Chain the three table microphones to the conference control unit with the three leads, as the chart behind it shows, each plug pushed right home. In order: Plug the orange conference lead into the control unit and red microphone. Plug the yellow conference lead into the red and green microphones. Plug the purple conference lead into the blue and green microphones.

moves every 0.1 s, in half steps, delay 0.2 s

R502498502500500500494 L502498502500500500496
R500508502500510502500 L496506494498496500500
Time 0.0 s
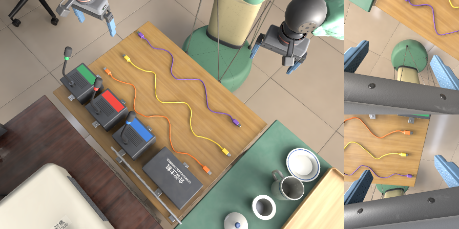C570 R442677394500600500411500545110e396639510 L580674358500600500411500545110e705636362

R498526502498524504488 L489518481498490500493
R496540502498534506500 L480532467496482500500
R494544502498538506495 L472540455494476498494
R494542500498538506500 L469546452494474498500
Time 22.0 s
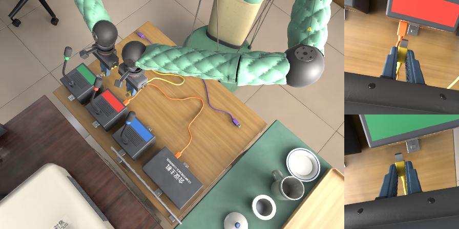C570 R434745389481596481430500572015e394655509 L464736362483597483430500572015e594653347

hold
R500496500
R498496496
R496496494
R496496492
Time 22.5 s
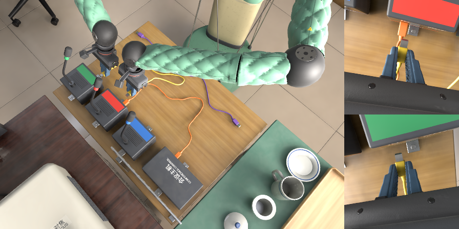C570 R434745388481596481430500572015e394655509 L464736362483597483430500572015e595653347

R494496492
R494496492
R494496492
R494496492
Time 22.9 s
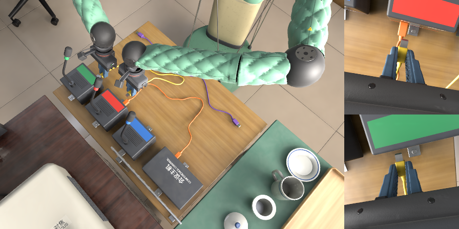C570 R432745387481596481431500572015e394655508 L464736362483597483430500572015e595653347

R494496492
R494496492
R491496490
R491496490
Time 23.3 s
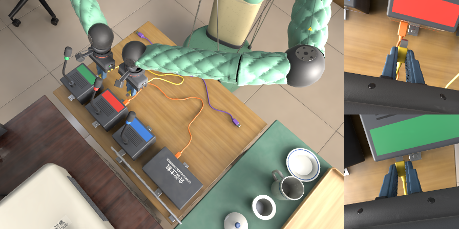C570 R431745385482597482430500572015e394655508 L464736362483597483430500572015e595653347

R489496491
R487496489
R487498489
hold
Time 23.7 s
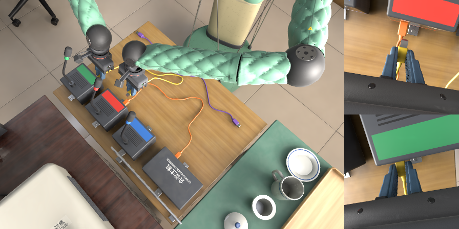C570 R430745384482597482430500572015e394655507 L464736362483597483430500572015e595653347

hold
R498496498
R504496504
hold
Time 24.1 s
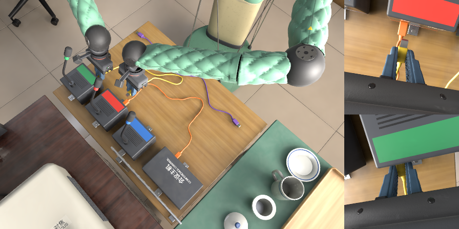C570 R429745384482597482430500572015e395655506 L464736362483597483430500572015e594653347

R504496504
hold
hold
L504496502
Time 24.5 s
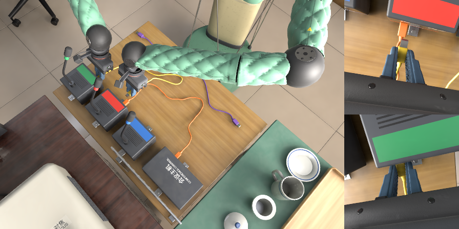C570 R429745384481596481430500572015e394655507 L464736362483597483430500572015e595653347

hold
hold
hold
R502496502500500500500
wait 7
R502496502500500500515
hold
hold
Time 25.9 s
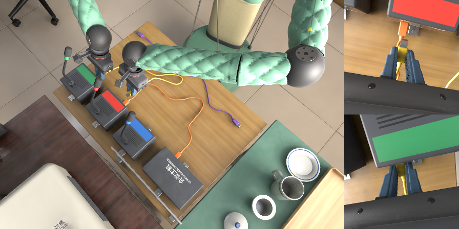C570 R429745384481596481430501572015e394655507 L464736362483597483430500572015e595653347

hold
R504492502 L498498504
R506470508 L483500519
R507448520 L468504534
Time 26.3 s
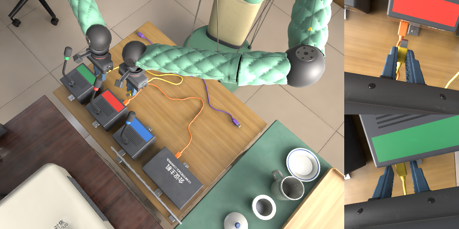C570 R429745384481596481430501572030e394655507 L464736362483597483430500572015e595653347

R498446546 L456518538
R487462563502500500500 L458532530
R485476559 L469538518
R490482543 L482532503
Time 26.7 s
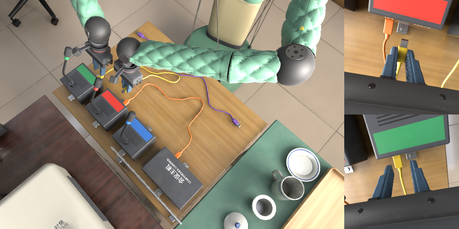C570 R429737388481596481430501572030e394653513 L458738367483597483430500572015e587654349

R497490522 L496516496
hold
L504496502
hold
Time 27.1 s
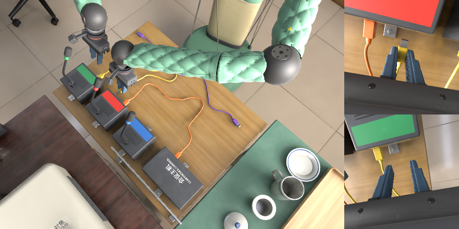C570 R426734397481596481430500572030e393653523 L453745369483597483430500572015e582659351

hold
hold
hold
L502496502
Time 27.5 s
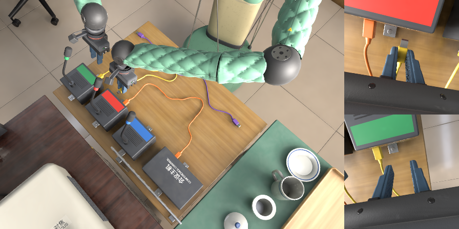C570 R426734398481597482430500572030e393653523 L453745369483597483430500572015e582659351

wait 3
L500496498
L498496494
L496496492
L496496494
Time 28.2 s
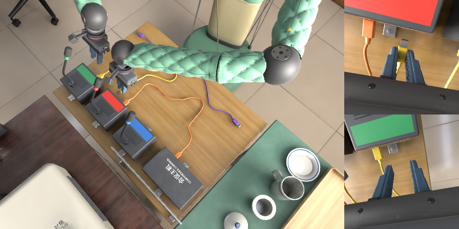C570 R426734398481597482430500572030e393653523 L453745369483597483430500572015e582659351

L496496494
L496496492
L494496492
L494496494
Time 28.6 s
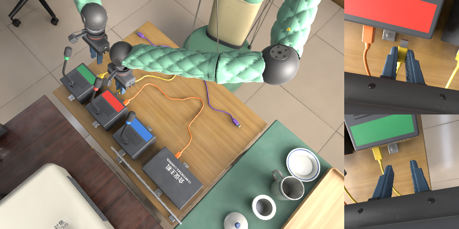C570 R426734398481597482430500572030e393653523 L451745368483597483430500572015e581659352

L496496494
L496496492
L496496492
L494496492
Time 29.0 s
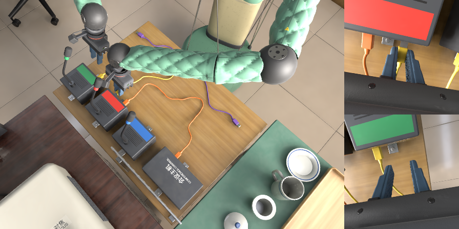C570 R426734398481597482430500572030e393653523 L450745366483597483430500572015e580660352

L492496492
L492496492
L489498489
L489498487
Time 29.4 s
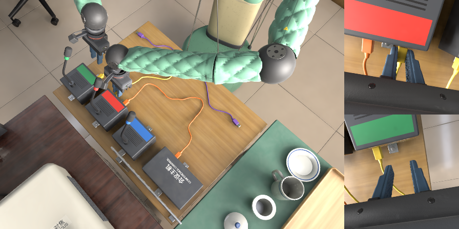C570 R426734398481597482430500572030e393653523 L448745365483597484430500572015e579660353

L491496490
hold
hold
L500498498496500504500
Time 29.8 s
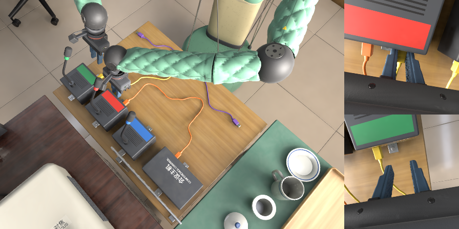C570 R427734398481597482430500572030e393653523 L448745364484597484430500572015e578660353

L504498502
L506496504
L504496504
L504496504
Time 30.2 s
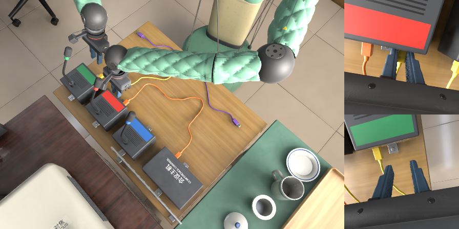C570 R426734398481597482430500572030e393653523 L448745364483597483430500572015e579660353

hold
hold
hold
L504496502500500500500
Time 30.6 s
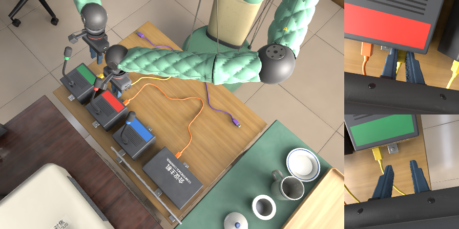C570 R426734398481597482430500572030e393653523 L448745364482597482430500572015e579660353

hold
hold
hold
L504496502500500500515
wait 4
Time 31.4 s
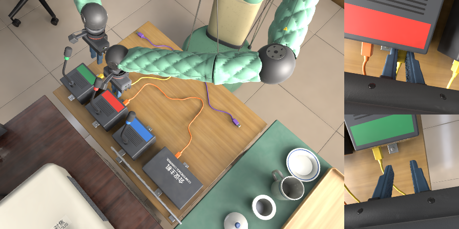C570 R426734398481597482430500572030e393653523 L448745364482597482430500572025e579660353

hold
R506498506500506500500 L506486504500498500500
R519498521500518500500 L516458507500496500500
R532498532500528500500 L536440506500488500500
R538498538500532502500 L568450496500476500500
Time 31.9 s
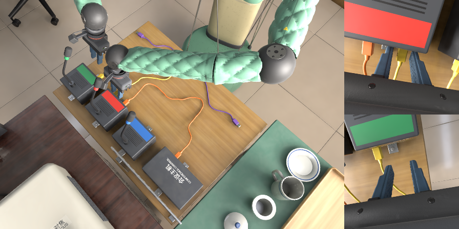C570 R427734398481597482431500573030e393653523 L448744364482597482430500571030e580659352

R538500538500534502500 L593474485500468500500
R536500538500534500500 L609490474500464500500
R534500538500534500500 L613498472502462498500
R536502540500534500500e500500492 L615500472502462498500
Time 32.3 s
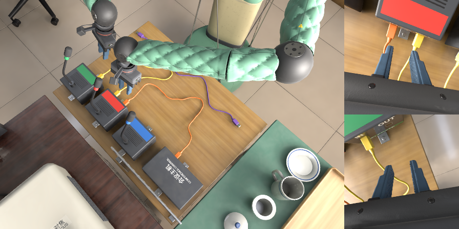C570 R433734405477596486449500586030e393654524 L460735364485597480420500560030e590653348

R538502540500534500500 L613500474500462500500
R536502540500534500500 L613500474500464500500
R536504540502532500500 L613502474500464498500
R536502538502532500500 L613500474500464498500
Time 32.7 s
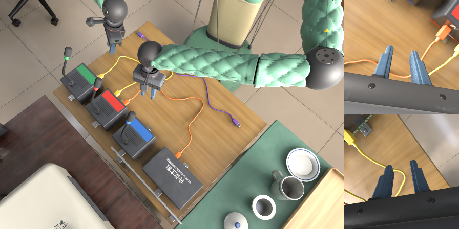C570 R440735413474596492472501596030e393654524 L484735358491597477407500536030e609650343

R536502538500534500500 L615500474500462500500
R536504540500534500500 L615502474500462500500e588502495
R536504540500534500500e499504488 L611504476500464498500e580498500
R538504540500534498500 L613504474500464498500
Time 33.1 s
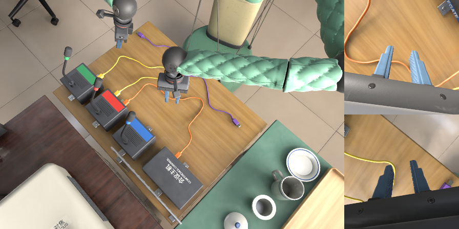C570 R447736420473596498493500600030e393656523 L504736353497597475401500514030e629650341

R536504538502534500500 L613504474500464500500
R538506538502534500500 L615508474500462500500
R538506536500534500500 L611510476500462498500
R536508538500534500500 L611510476500464498500e583508514
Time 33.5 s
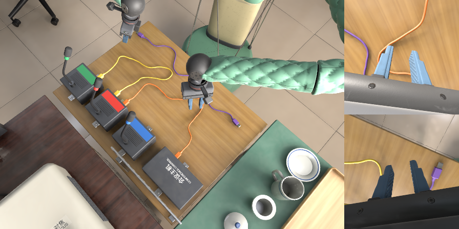C570 R454738429474597504518500598030e393657523 L528737347503597475401500487030e650650341

R536508538500532500500 L611510476500464500500e587508520
R536508538500532500500e501510488 L609508476500464500500e585510522
R536508538502532500500 L601510479500468498500e577514522
R532502530500528500500 L579504482500474500500
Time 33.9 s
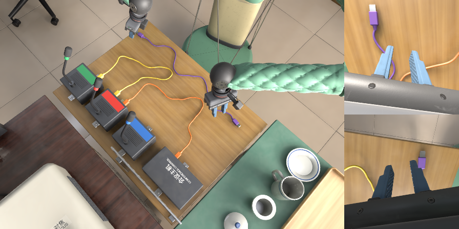C570 R463740437476596511544501590030e393659522 L554740341510597477409500458030e670651345

R523506523500520500500 L552506491500482500500
R511500511 L526498495
L508498500
hold
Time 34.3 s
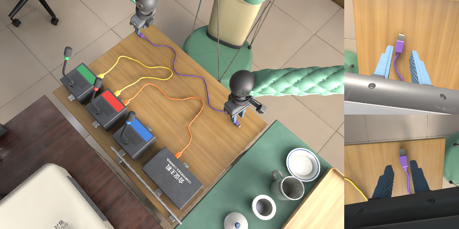C570 R468741443479596515560501580030e393661521 L570742337514597479419500442030e684653349

hold
hold
hold
L500498500
